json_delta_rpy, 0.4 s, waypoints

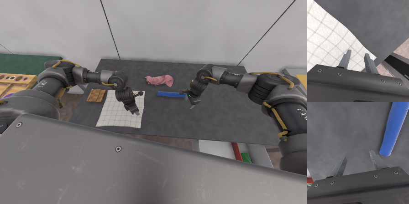R 531 -163 865, 0 0 -100, 92 40 0, 70. L 386 192 872, 2 -17 -99, -78 -61 9, 40. Base. Head 12 60. Camera 116 14 1524, 49 10 -87, 21 -98 0

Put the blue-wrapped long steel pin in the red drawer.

{"right": {"position": {"x": 65.8, "y": 104.5, "z": -3.7}, "rotation": {"roll": 0.2, "pitch": -0.3, "yaw": -10.6}}, "left": {"position": {"x": -0.2, "y": -0.1, "z": 0.2}}}
